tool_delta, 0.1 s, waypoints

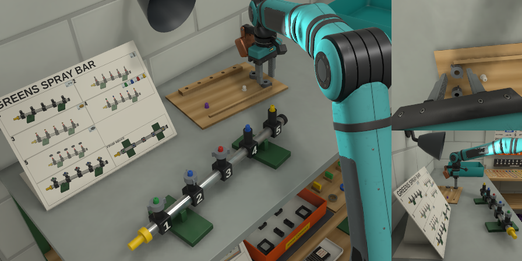R 153 738 1212, 0 100 0, -76 0 -65, 46. Base. Camera 782, -6 61 79, 99 10 0

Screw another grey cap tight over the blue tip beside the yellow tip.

R500500512 B500500500
